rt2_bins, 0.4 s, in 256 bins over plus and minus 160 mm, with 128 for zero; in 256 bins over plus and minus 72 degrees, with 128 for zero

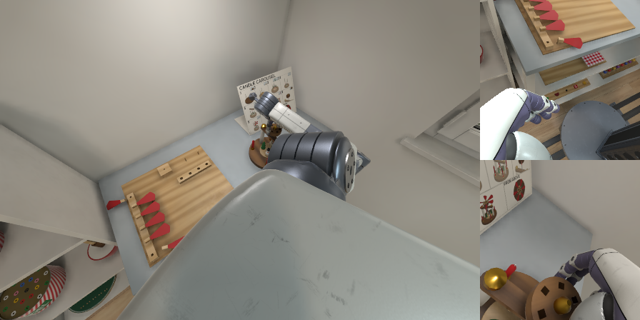R 251 -644 961, 1 0 -100, -36 -93 0, 66, tips 15 7 125, 24 87 125, 6 88 125, -10 43 56, -22 42 50. L 151 333 1006, -57 -36 -74, -79 49 37, 96, tips 15 12 123, 21 -106 124, 4 -106 125, -13 -107 122, -28 -104 102. Base. Head -58 55. Camera 88 -61 1522, 30 -49 -82, -85 -53 0

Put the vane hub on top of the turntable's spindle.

0 128 128 128 128 128 128 53 127 112 128 129 139 128 128 138 129 128 127 129 128 128 128 128 128 128 128 128 128 0 128 128 128 128 128 128 128 128 128 128 128 128 128 128 128 128 128 128 128 128
